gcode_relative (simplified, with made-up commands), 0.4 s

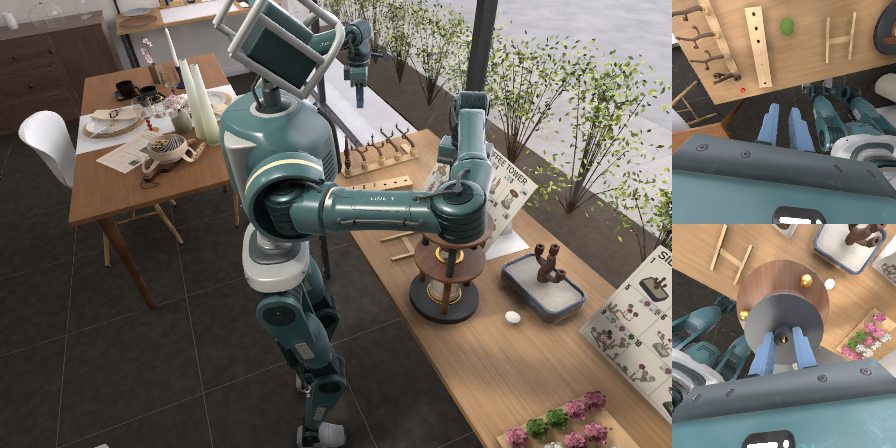R 439 -82 407, 0 0 -100, 85 -53 0, 25. L 268 373 430, 0 0 -100, -19 -98 0, 16. Base. Camera 97 -899 1053, 4 75 -66, 99 -11 -7

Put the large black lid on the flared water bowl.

T1 G91 G1 X0.0 Y0.0 Z-14.3 A0.0 B0.0 C0.0 S16.9
